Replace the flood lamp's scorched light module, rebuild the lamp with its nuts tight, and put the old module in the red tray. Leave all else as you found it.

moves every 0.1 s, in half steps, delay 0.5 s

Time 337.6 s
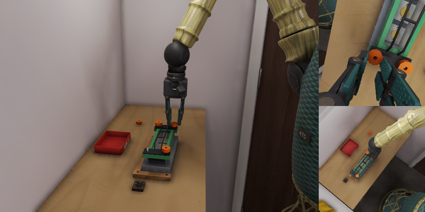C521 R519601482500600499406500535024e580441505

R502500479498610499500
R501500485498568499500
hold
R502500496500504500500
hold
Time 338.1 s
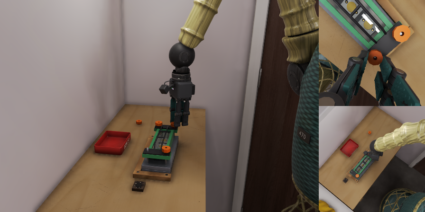C521 R522601478500600499480501598024e581437482

hold
R501500498500500500500
hold
hold
hold
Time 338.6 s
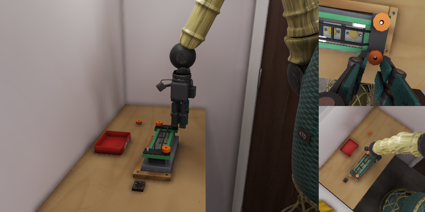C521 R522601476499600500533500594024e580437468

R500500500500500500500
hold
hold
hold
R501500498500500500508
R501500498498502499500
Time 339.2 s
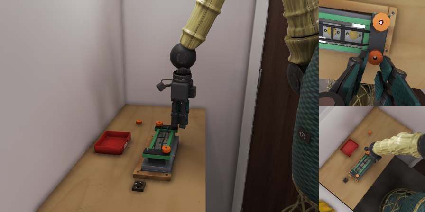C521 R522601476499600500534500594024e580437468

R502500496499498497500
R502498505501460498500
R502498513500414500500
R499500520500390500500
R495500522500382500500
R489500517500382500500
R486498513502382501500
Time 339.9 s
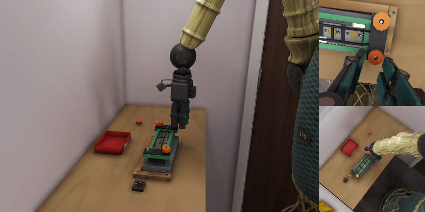C521 R522601476500600500530500595032e580437470

R484500512502382501500
R482500508500382500500
R479500505500380500500
R478500502501388503500
R485500499501422503500
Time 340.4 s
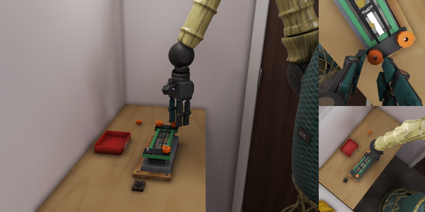C521 R521601480500600499433501574032e580440498

R495500497500470500484
R508500498500534500500
R517500498500590500500
R519498494500616500500
R521498491500620500500
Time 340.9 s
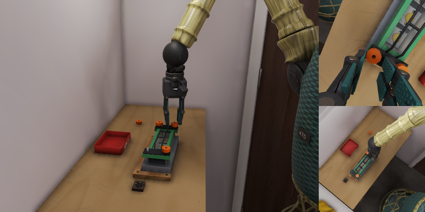C521 R516601482500600499401500485032e579448522

R520498488500622500500
R517498484498622499500
R515498481499620497500
R511498479499618497500
R505498478499620497490
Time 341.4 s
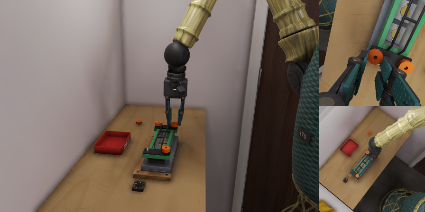C521 R519601482500600499403500524024e580444512

R502498479500614500500
R500498484500580500500
R500498491500534500510
R503498504500466500509
R503498515500410500500
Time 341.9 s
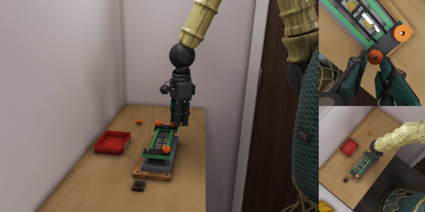C521 R522601478500600499479501598024e580438483

R499500522500384500500
R493500521500380500500
R490500515500380500500
R486498513502380501500
R483500511502382501500
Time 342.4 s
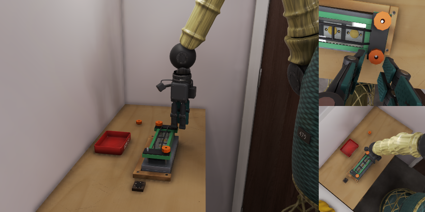C521 R522601476500600500526500597033e580437470

R481500510502382501500
R479500505502382501500
R481500501502390501500
R488500498500424500500
R495500497500468500484
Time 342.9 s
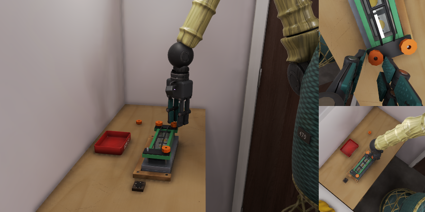C521 R520600481500600499418500557033e580441504

R507498499500534500500
R517498498500590500500
R521498495500616500500
R521498491500622500500
R520498488500622500500
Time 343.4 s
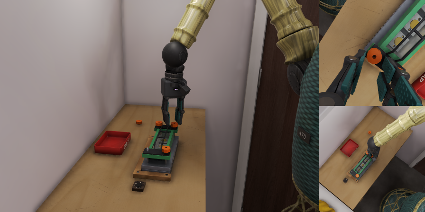C521 R516601482500600500403500474033e578449525

R517498484498622499490
R515498481499622497500
R511498479499620497500
R506498476498620499500
R502500479500612500500
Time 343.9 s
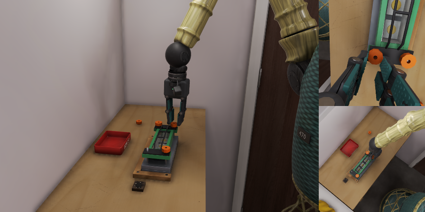C521 R520601482500600499410500544024e580442506

R500500484500580500500
R500500491498534499510
R503498504498468499508
R502498513500412500500
R499500520500386500500
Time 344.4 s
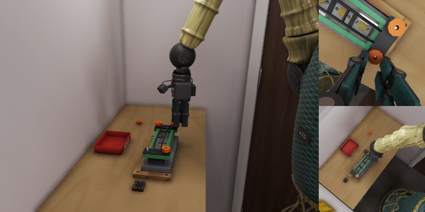C521 R522601477500600499512501599024e580437472

R496500520500380500500
R491500518502380501500
R485498515502382501500
R483498511502382501500
R482500508500382500500
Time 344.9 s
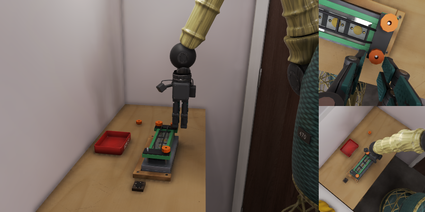C521 R523601477500600499494501600032e580438482

R479502505500382500500
R478500502502388501500
R487500500502422501500
R496498495500468500484
R508498498500536500500
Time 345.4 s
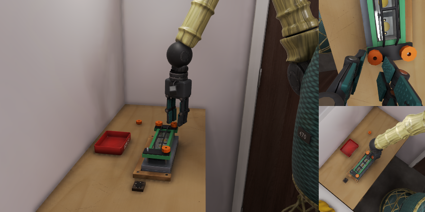C521 R520601481500600500413500549032e580441504

R517500498499590502500
R521500495500616500500
R521500491500618500500
R515500490500590500500
R509500491500560500500
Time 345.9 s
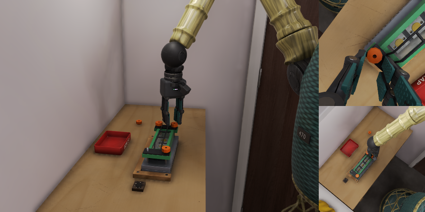C521 R516601482501600500404500471028e578450526

R500500500500500500500
hold
hold
hold
hold
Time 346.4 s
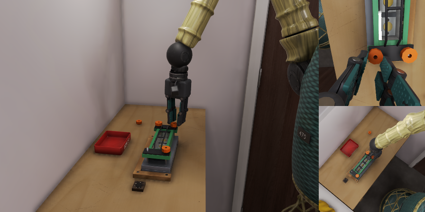C521 R520601482500600500416500555025e580441503

R500500500500504500500
R503500499500516500500
R505500498500530500500
R500500500500492500500
hold
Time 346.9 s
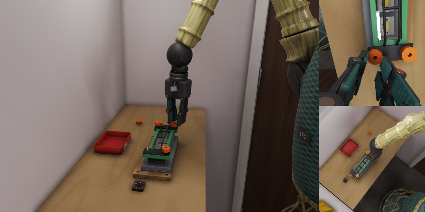C521 R520601481500600499416500554024e580441503

hold
R500500500500500500490
hold
R500500500500500500513
hold
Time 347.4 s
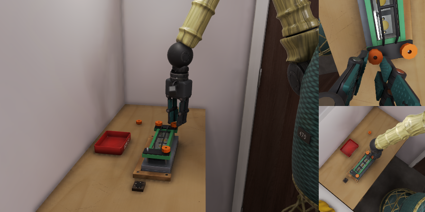C521 R520601481500600500418500558024e580441502

R500492500501500498500
R499474502
R494466508
R484470517
R472484526502498501500
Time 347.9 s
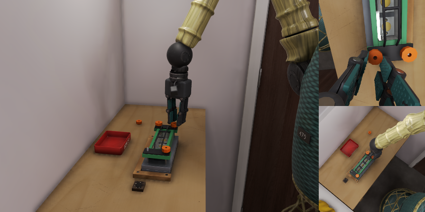C521 R520601482500600499416500554030e580441503

R468498530500496500503
R461510538500496500500
R448518554500494500500
R435528567500494500500
R429538573502494501500
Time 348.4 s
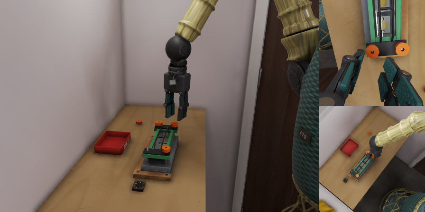C521 R519595483500600499416501554037e585440506

R428542575502492501500
R429544573502492501500
R430544571502492501500
R430544571501492503500
R440536561501494503500
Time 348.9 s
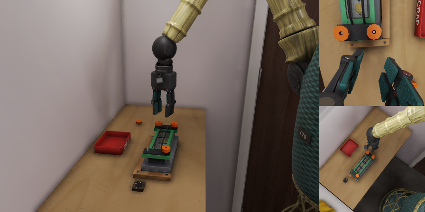C521 R506598496501600499413501550040e578446517

R456526544
R472514526502498501500
R488506510
hold
hold
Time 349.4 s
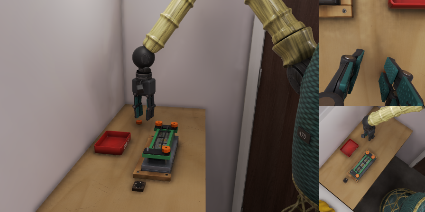C521 R487610516501600499410501544040e564461530

hold
hold
hold
R499498497
hold
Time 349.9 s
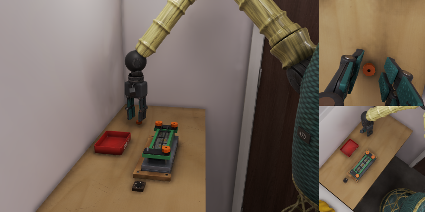C521 R481614523501600500409501542040e560466534

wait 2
R498512499500514500500
R498524499499528502500
R498528499500524500500
R498522499500512500500
R500512500
